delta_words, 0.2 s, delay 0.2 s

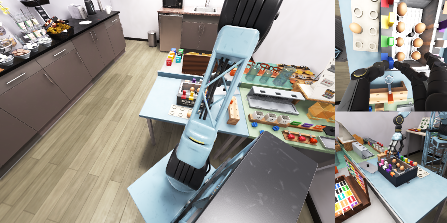R 324 641 734, -12 98 14, 24 -11 96, 9, tips 0 -17 176, 30 95 176, 0 16 178, -30 95 176. Camera 1583, 0 77 64, 100 0 0

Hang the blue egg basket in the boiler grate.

R down 7 close 9t500514495i500500500m500478490r500500500
